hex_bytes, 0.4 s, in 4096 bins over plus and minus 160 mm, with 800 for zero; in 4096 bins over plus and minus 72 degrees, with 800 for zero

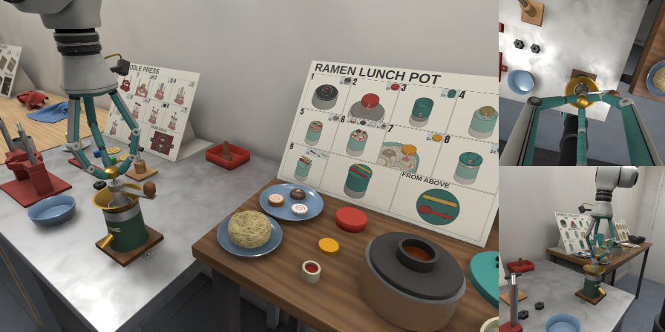R -257 259 469, 0 100 0, 64 0 -77, 19, tips 0 -15 198, 13 8 199, -16 9 199. Camera 441, 0 47 88, 100 0 0

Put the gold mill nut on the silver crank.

80E7E8845800800800F94800800800800800800800800800
